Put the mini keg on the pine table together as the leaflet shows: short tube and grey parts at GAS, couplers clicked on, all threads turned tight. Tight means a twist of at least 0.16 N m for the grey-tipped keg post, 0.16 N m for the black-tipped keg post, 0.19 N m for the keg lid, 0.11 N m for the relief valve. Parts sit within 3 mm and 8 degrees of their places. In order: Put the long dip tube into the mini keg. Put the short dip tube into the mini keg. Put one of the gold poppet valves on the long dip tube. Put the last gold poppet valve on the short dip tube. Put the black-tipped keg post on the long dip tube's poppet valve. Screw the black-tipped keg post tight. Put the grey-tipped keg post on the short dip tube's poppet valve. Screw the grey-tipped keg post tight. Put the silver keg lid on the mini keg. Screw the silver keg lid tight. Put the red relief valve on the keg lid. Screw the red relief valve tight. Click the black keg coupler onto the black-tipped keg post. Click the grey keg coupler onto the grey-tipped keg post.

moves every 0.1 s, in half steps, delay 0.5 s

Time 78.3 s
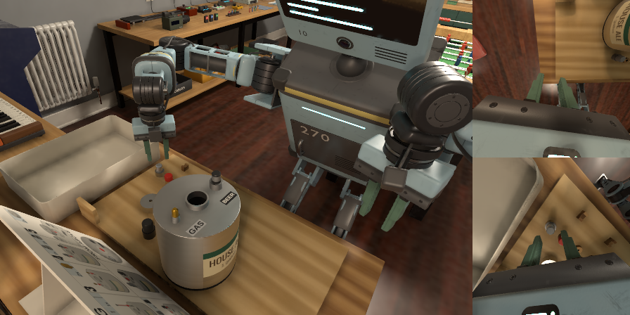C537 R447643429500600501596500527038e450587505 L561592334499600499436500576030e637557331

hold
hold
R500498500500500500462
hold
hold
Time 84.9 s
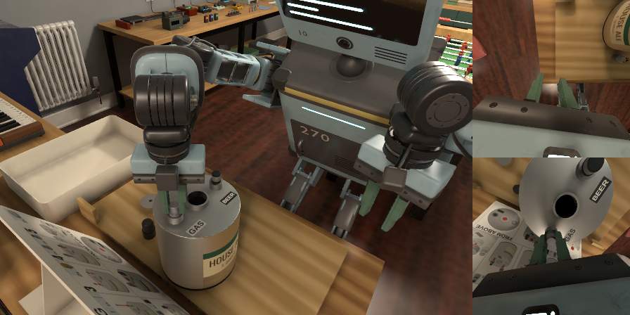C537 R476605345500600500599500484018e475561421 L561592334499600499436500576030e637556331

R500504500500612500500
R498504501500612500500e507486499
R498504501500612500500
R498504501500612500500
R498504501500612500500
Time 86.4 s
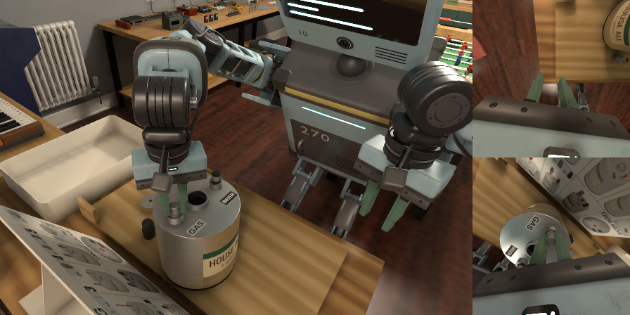C537 R476605345500600500404500470018e479555421 L561592334499600499436500576030e637556331

R500500500500500500514
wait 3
R500500500500480500500
R498502501500434500500
R498504501500398500500
R500502500500382500500
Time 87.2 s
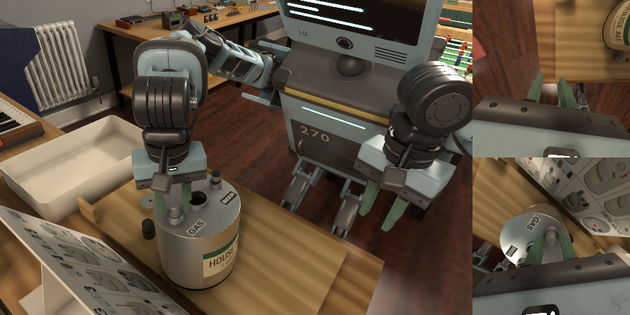C537 R476605345500600500404500471032e479555421 L561592334499600499436500576030e637556331

R500500500500380500500
R500500500500380500500
R500498500500380500500
R500500500500380500500
R500500500500380500500e497504500
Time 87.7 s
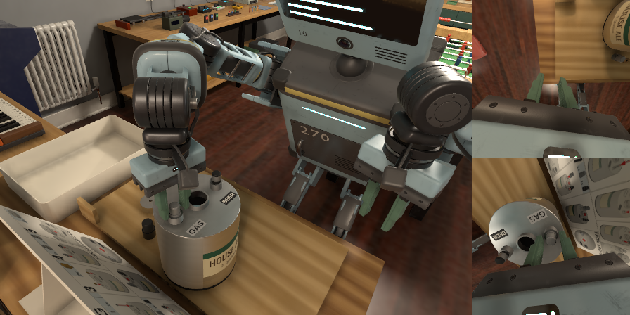C537 R476605345500600500442500419032e478557421 L561592334499600499436500576030e637556331

R500498500500380500500
R502498499500380500500
R500500500500382500500
R500500500500380500500
R500500500500380500500
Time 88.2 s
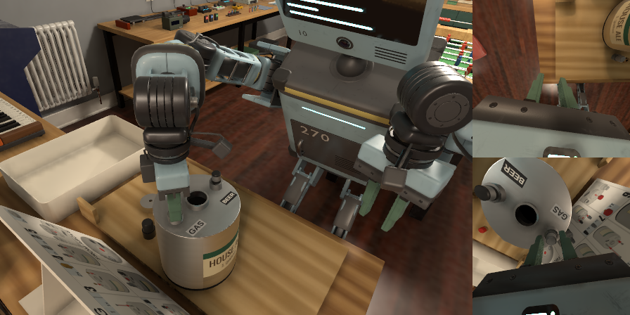C537 R475605345500600500547500412032e476560421 L561592334499600499436500576030e637556331

R500500500500380500500
R499500498500380500500
R500498500500380500500e500502500
R500498500500382500500
R500498500500380500500
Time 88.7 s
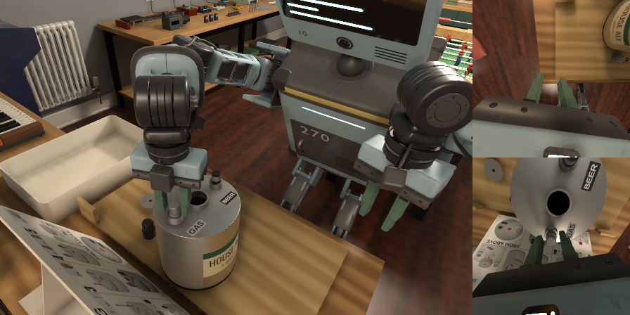C537 R476605345500600500600500503032e475562421 L561592334499600499436500576030e637556331

R500500500500380500500
R500502500500380500500
R500500500501380502500
R500500500501380502500
R500498500500382500500
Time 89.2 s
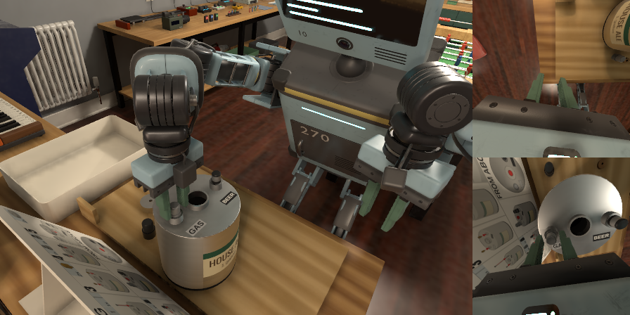C537 R476605345501600500542500591032e475564420 L561592334499600499436500576030e637557331

R500500500500380500500e498500501
R500500500500380500500
R500500500501396502468
R500500500501444502500
R500500500500482500500
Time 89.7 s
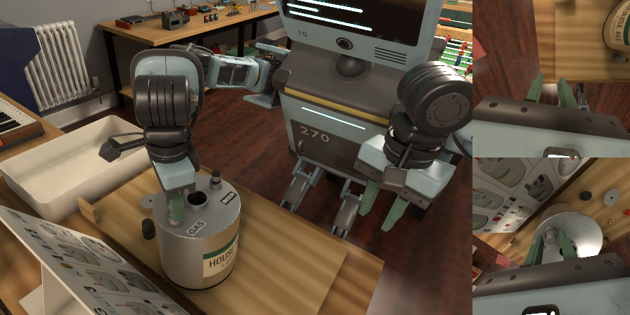C537 R476605345500600500437500578032e474566420 L561592334499600499436500576030e637557331

hold
hold
hold
R500500500500520500500
R500500500500566500500
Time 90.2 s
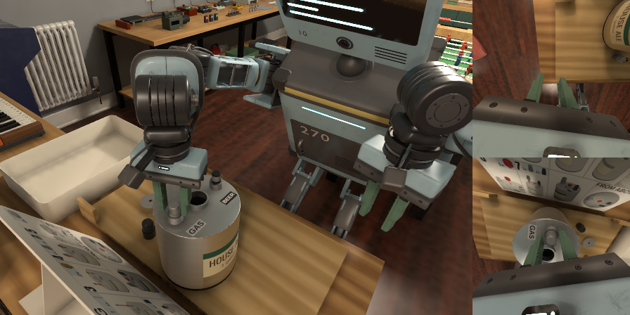C537 R476605345500600500402500520028e474567420 L561592334500600499436500576030e637556331

R500500500500604500500
R500500500500616500500
R500500500499618498500
R500500500499620498500e500490506
R500500500499620498500
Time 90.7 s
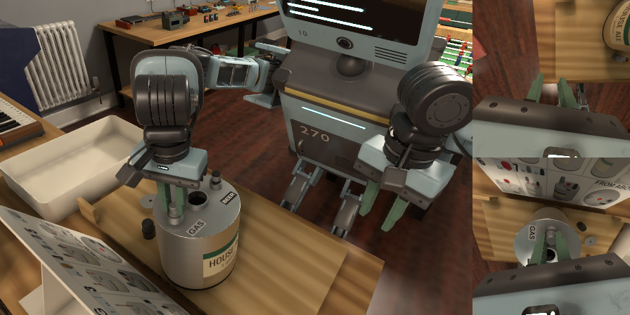C537 R476605345500600500408500540018e474566420 L561592334499600499436500576030e637556331

R500500500500620500500
R500500500500620500500
R502500499497622500500
R500502500498622501500
R500502500498620501500
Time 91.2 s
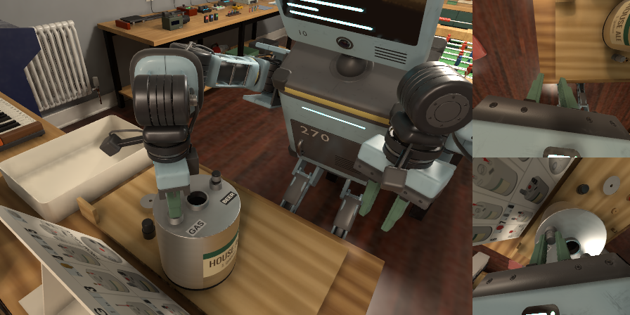C537 R476605345500600500494500600018e475565420 L561592334499600499436500576030e637556331

R500502500498620501500e501488504
R500502500500620500500
R500502500500620500500
R500502500498620501500
R499502498498622501500
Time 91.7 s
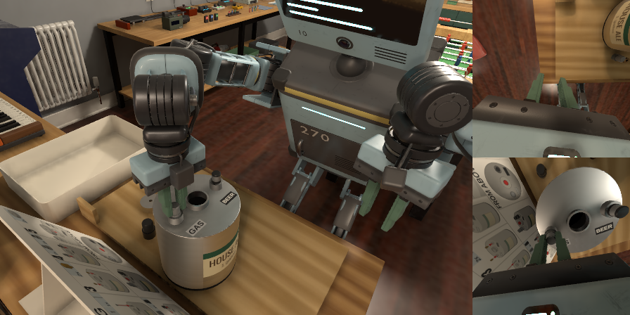C537 R476605345500600500587500549018e475563421 L561592334499600499436500576030e637556331

R499502498500622500500
R500502500500620500500e507486502
R500502500500622500500
R500502500500622500500
R500502500500620500500
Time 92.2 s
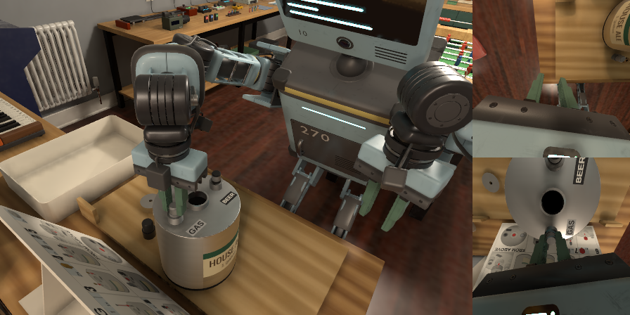C537 R476605345500600500583500444018e475561421 L561592334499600499436500576030e637556331

R500502500500622500500
R498502501500620500500
R498502501500620500500
R498504501500622500500
R498504501500604500500
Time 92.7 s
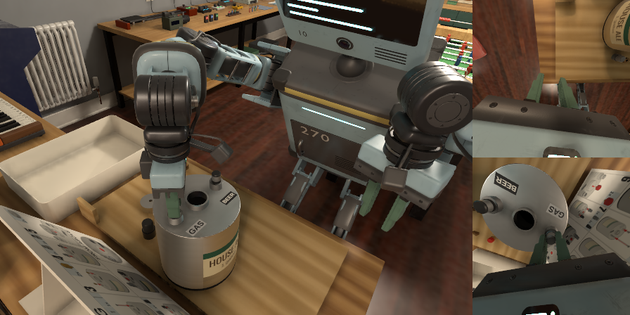C537 R476605345500600500486500401018e477558421 L561592334499600499436500576030e637557331

R498504501500558500500
hold
hold
R500500500500500500500
hold
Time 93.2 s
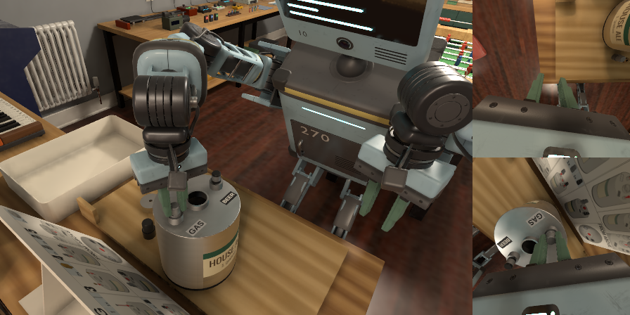C537 R476605345500600500407500464018e478556421 L561592334499600499436500576030e637557331

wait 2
R498500501500500500514
hold
R500500500
hold
R502500499500498500500
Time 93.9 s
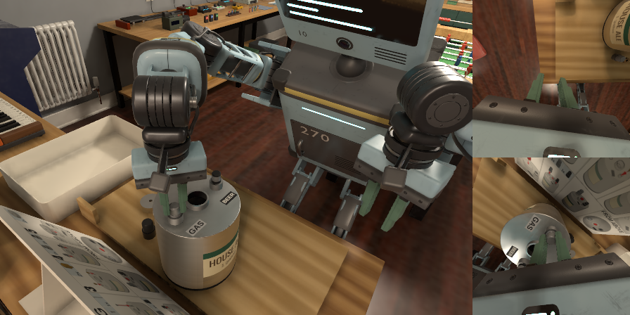C537 R476605345500600500404500473018e479556421 L561592334499600499436500576030e637557331

R500500500500468500500
R500502500500424500500
R500502500500394500500
R498502501500384500500
R500500500500380500500
R500500500500380500500
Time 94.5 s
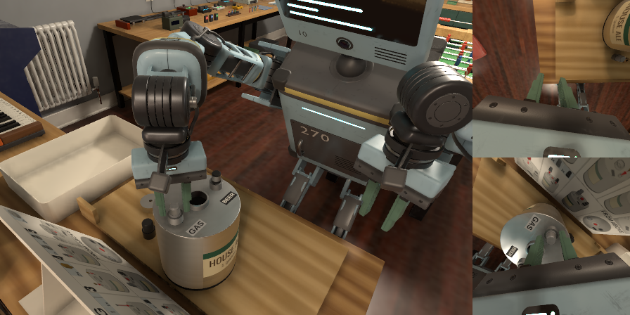C537 R476605345500600500405500470032e478556421 L561592334499600499436500576030e637557331

R500500500500378500500
R500500500500380500500
R500500500500380500500e499502498
R500500500500378500500
R502498499500378500500
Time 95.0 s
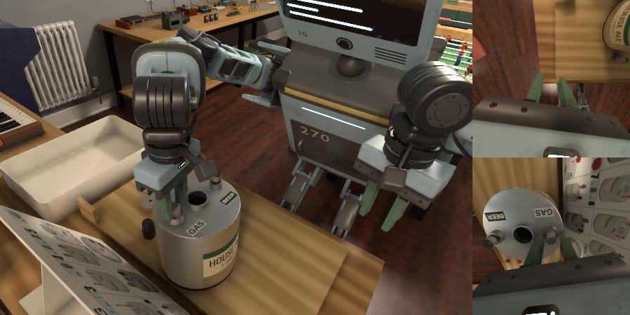C537 R476605345500600500474500403032e476559421 L561592334499600499436500576030e637557331

R500500500500380500500
R500500500500380500500
R500500500500378500500
R500500500500378500500
R500500500500380500500
